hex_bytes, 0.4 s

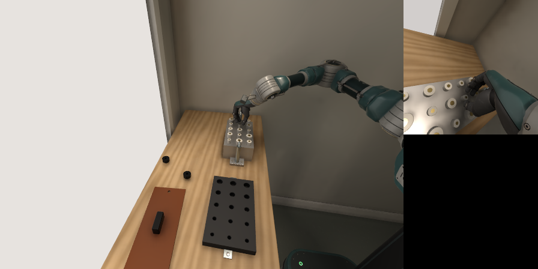R 176 477 760, 1 100 0, -56 0 83, 17, tips 14 30 124, 24 62 125, 6 62 125, -10 43 57, -22 42 51. Base. Camera 1439, -1 59 81, 100 1 0

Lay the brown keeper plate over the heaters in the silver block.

8047FC6518008008008B380C79D8018018678008008677FF80280782C80D7E182E800800800
